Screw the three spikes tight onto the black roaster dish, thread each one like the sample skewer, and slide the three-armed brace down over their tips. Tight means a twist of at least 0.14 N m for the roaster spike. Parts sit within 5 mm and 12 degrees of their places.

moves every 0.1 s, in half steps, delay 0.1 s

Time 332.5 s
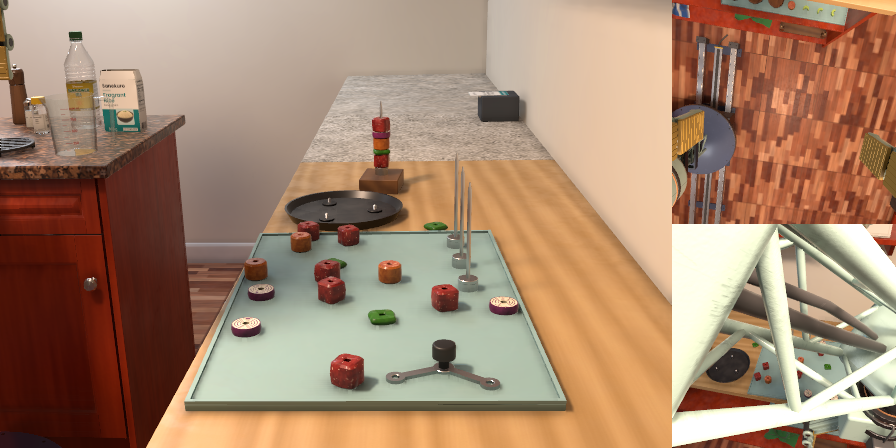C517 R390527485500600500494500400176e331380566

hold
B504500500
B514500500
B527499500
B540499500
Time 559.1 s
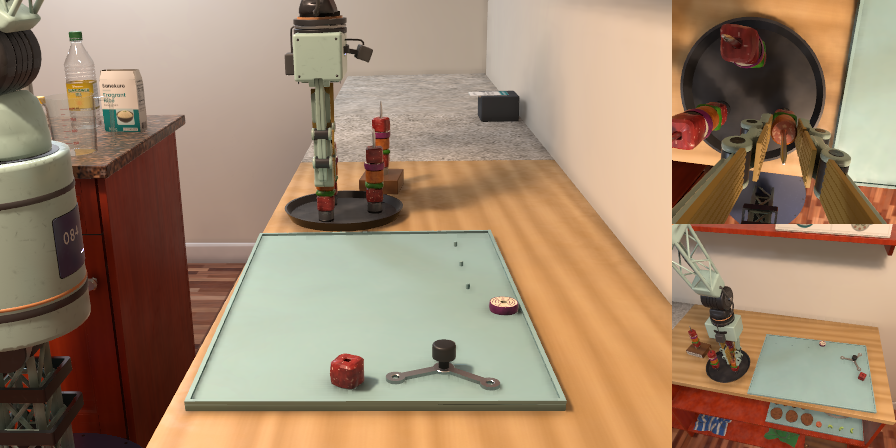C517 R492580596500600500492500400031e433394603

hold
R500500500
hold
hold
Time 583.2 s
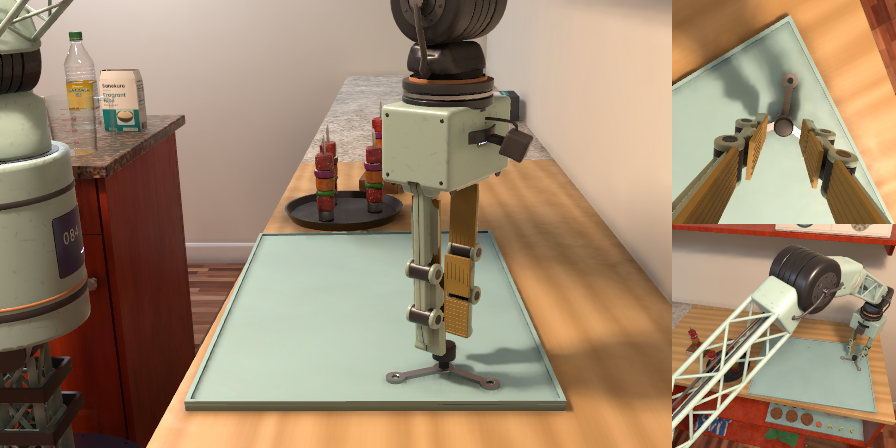C517 R526589450500600500436500423042e448450520

R500530500
R500516500
hold
hold
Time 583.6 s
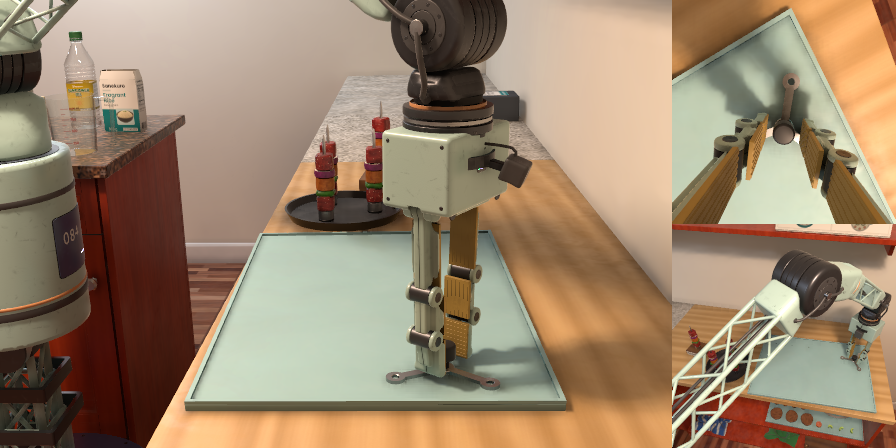C517 R526595450500600500436500423042e450453519

R500500500500500500460
R500500500500500500460
R500500500500500500460
R500500500500500500460
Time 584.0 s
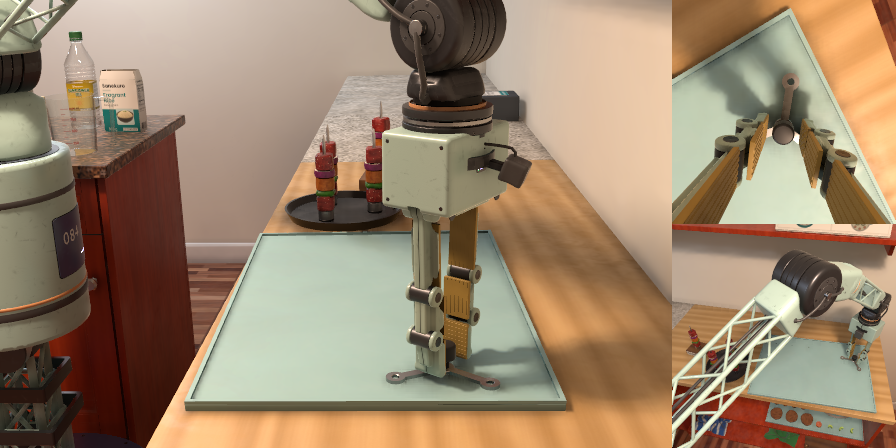C517 R526595450500600500436500423035e450453519

hold
hold
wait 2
R499476507500496500500
R495454521500492500500
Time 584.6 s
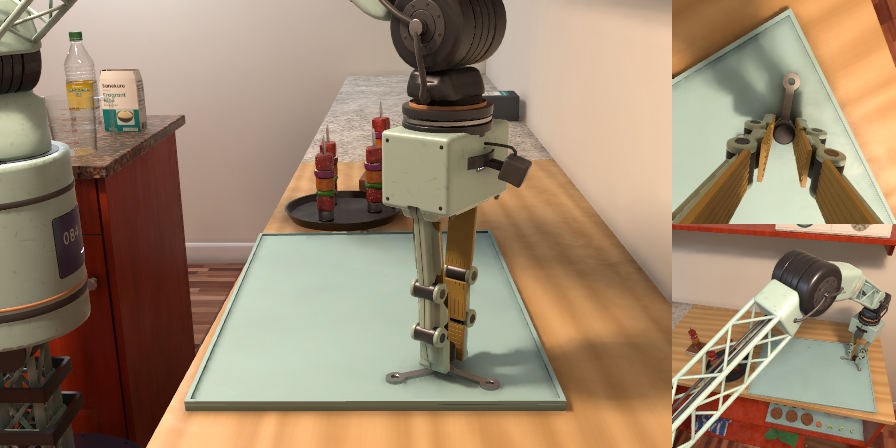C517 R526594450500600500436500423024e450453519

R491440555500490500500
R487448586500490500500
R482458607501488502500
R482464610502488504500
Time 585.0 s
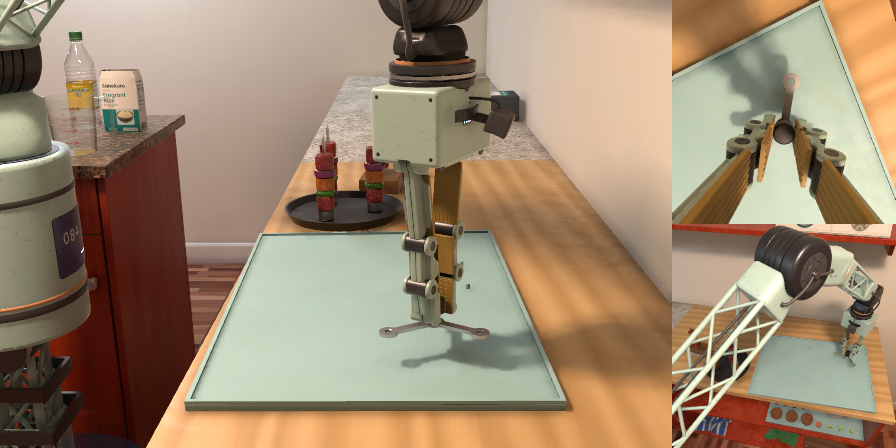C517 R524584463501600499442500418024e446440527

R482470610504488503500
R482470610505488504500
R483466611504486503500
R483468611504486503500
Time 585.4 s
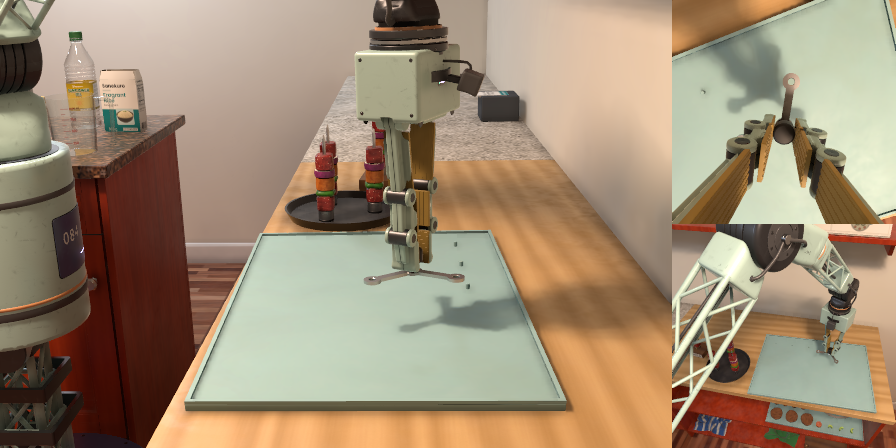C517 R520577486501600498450499414024e443424541

R482468610505488504500
R482470610505488504500
R482470610505488504500
R483468611504488503500
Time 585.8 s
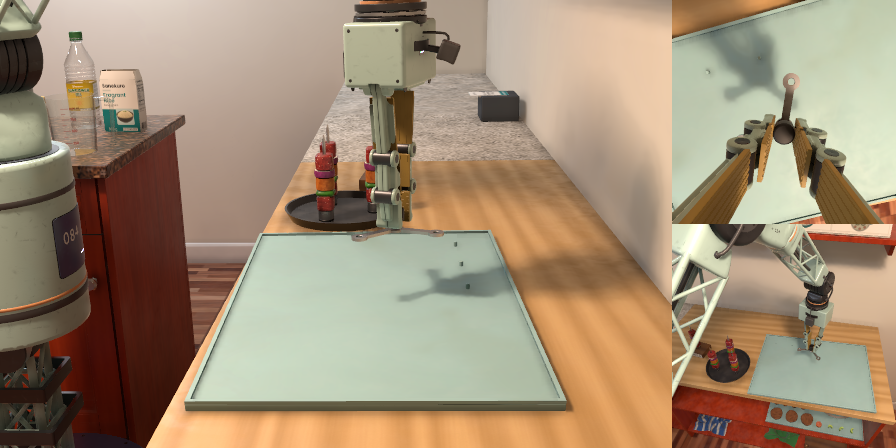C517 R517571509501600498458499409024e439412556

R483468609504486503500
R483470609504486503500
R483470609505488502500
R483468611505488502500
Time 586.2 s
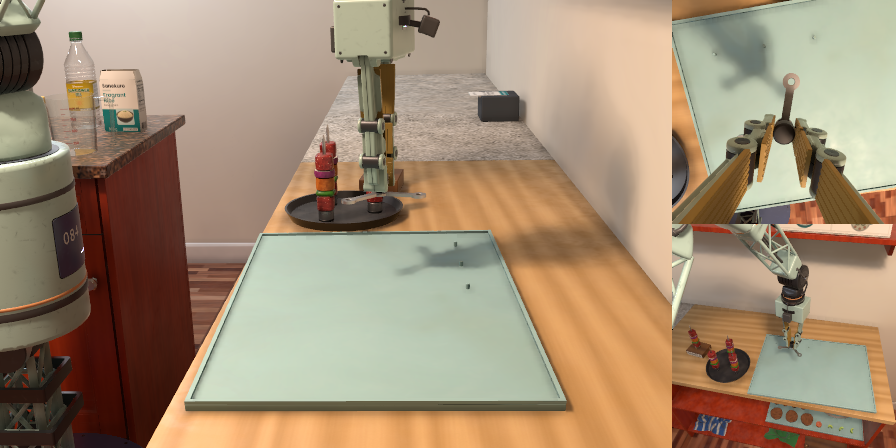C517 R513565532501600498467498406024e434402570

R482468610504486503500
R482470610504486503500
R483470609504488503500
R484470610504488503500
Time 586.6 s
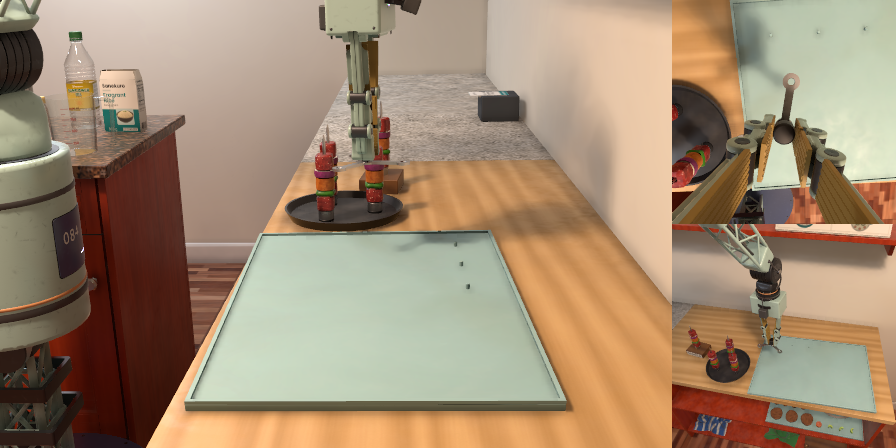C517 R509558555501600498476498403024e428393584

R483474611504488503500
R483478613504486503500
R483484613505486502500
R483490613505488502500
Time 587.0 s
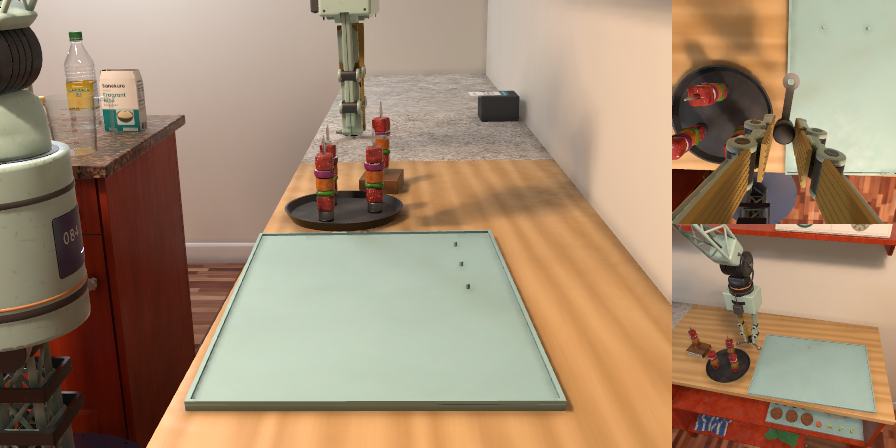C517 R505553578501600498485498401024e422387597

R483498613505488502500
R484502610504488503500
R485504590504490503500
R489504565505492502500
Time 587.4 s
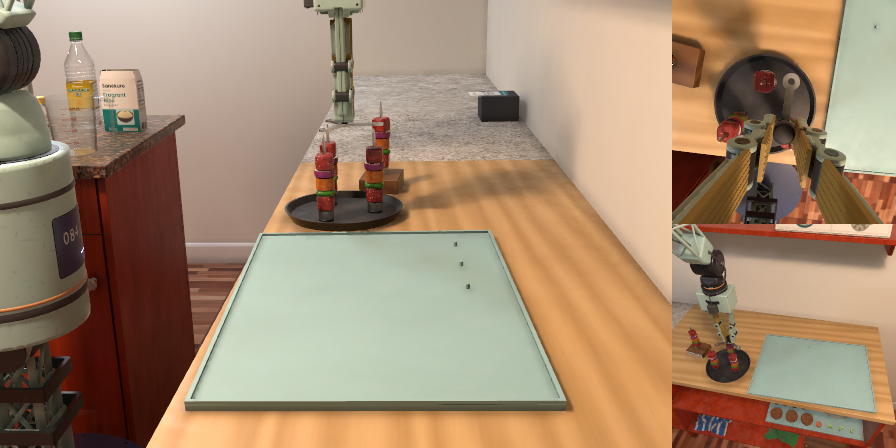C517 R501553601500600498493498400024e418384608

R496502534
hold
hold
hold
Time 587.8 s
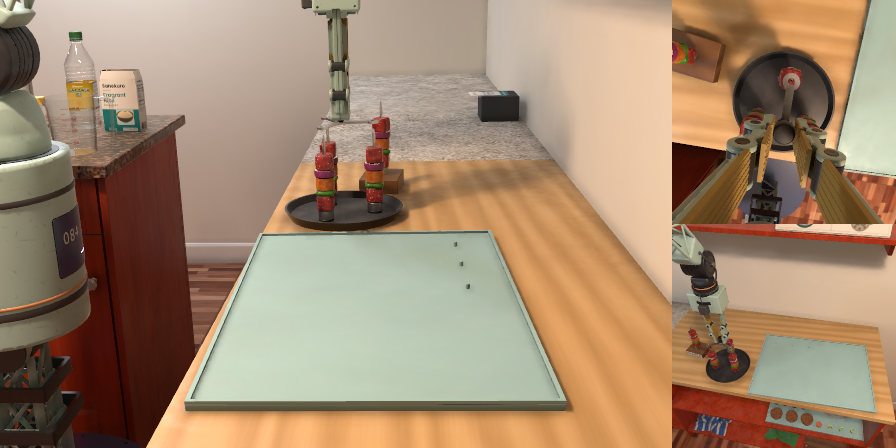C517 R500553608500600500496500400024e418384612

hold
hold
R500512500
R500522500
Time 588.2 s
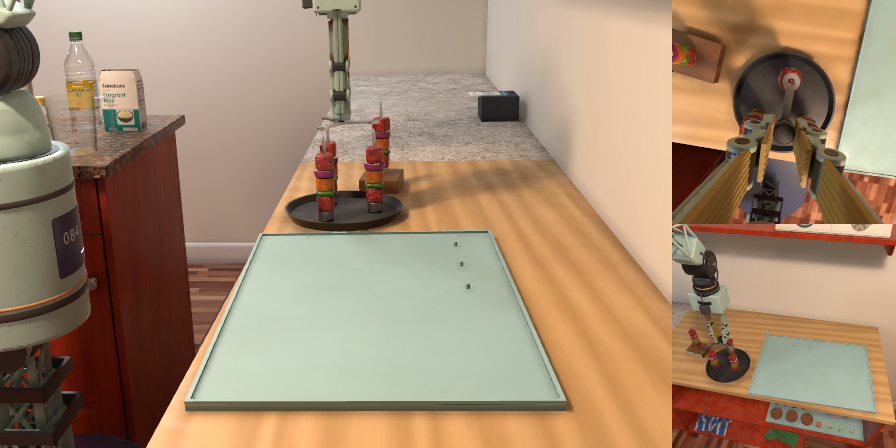C517 R500554608500600500496500400024e418384612

R500528500
R500526500
R500526500499500498500
R500526500
